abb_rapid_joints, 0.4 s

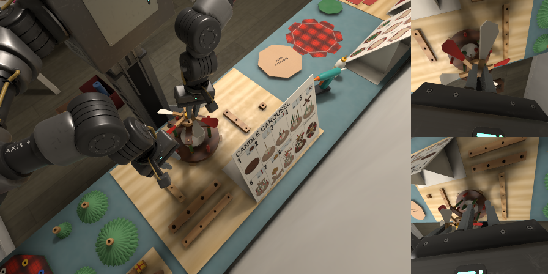R joints 96 46 -91 117 -78 5 168, 488 -245 310, 8 21 -97, -10 -97 -22, 26. L joints 105 -4 -108 101 -55 13 -14, 417 -81 280, -9 -21 -97, -51 -83 22, 11. Torso joints 823. Base. Camera 712 -303 877, -31 28 -91, 77 63 -7
T_ROB_R: MoveAbsJ [96.3,46.3,-90.7,117.0,-78.2,4.9,167.9], vmax, fine, tool0;
T_ROB_R: g_MoveTo 26.0;
T_ROB_L: MoveAbsJ [104.8,-4.0,-108.1,100.7,-55.4,12.9,-14.5], vmax, fine, tool0;
T_ROB_L: g_MoveTo 11.0;
Set_torso [822.8];
Set_base [0.0,0.0,0.0];

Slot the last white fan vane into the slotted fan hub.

T_ROB_R: MoveAbsJ [106.3,43.4,-105.1,114.5,-81.3,8.7,162.6], vmax, fine, tool0;
T_ROB_L: MoveAbsJ [107.5,-16.7,-111.9,95.5,-61.8,14.6,-14.2], vmax, fine, tool0;
T_ROB_L: g_MoveTo 0.0;
Set_torso [823.8];
